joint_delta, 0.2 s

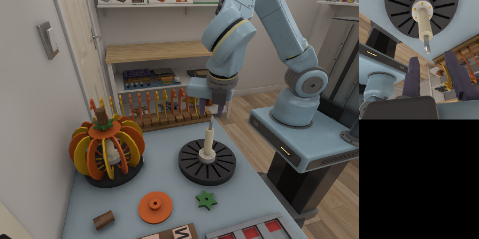R joints 22 38 65 103 -65 90 -30, 488 140 1048, -9 -16 -98, 86 -52 0, 34. Torso joints 524. Camera 705 519 1311, -24 -79 -56, -96 28 1

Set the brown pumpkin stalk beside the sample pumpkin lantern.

R481525486447501487540510
